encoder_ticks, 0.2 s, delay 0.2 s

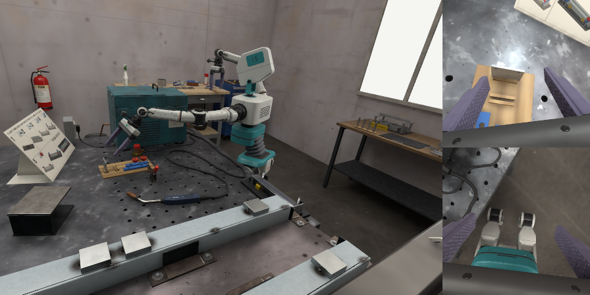R joints 152 3 -115 67 -27 102 -124, 372 -4 383, 0 0 -100, 0 -100 0, 128. L joints 107 82 -105 41 72 -56 -130, 403 908 131, 30 59 -75, 95 -15 26, 89. Torso joints 307. Base. Camera -735 1642 719, 48 -79 -39, -83 -55 10
3778,2084,742,2809,1740,3206,638,128,3269,2975,859,2513,2868,1412,573,89,307,0,0,2048

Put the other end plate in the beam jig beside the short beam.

3778,2083,742,2809,1740,3206,638,128,3191,2926,843,2414,2903,1508,353,89,307,0,0,2048
